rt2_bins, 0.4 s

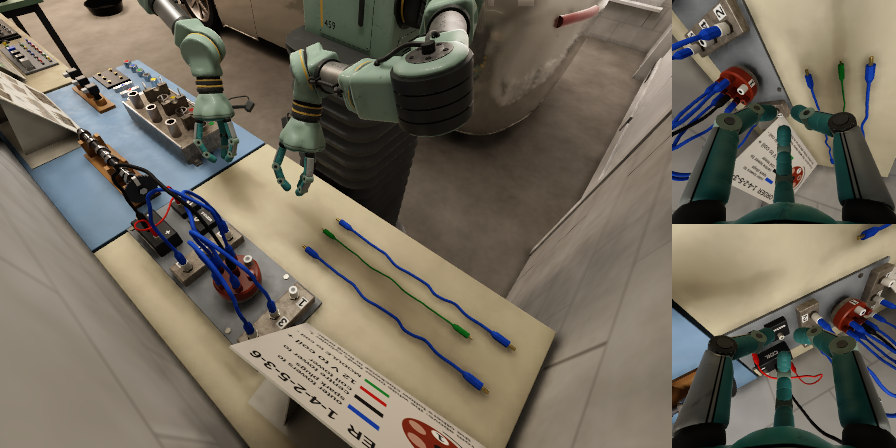R 457 -114 989, 33 34 -88, 64 61 47, 26, tips 0 -21 147, 18 11 146, -18 11 146. L 423 127 1021, 40 12 -91, -90 -13 -42, 20, tips 0 18 147, 16 -9 147, -15 -9 146. Base. Camera 737 510 1535, -46 -39 -80, -66 75 2

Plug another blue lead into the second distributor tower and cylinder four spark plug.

0 127 136 129 125 127 128 208 128 128 128 128 128 128 128 128 128 127 137 127 126 128 128 220 128 128 128 128 128 128 128 128 128 122 189 129
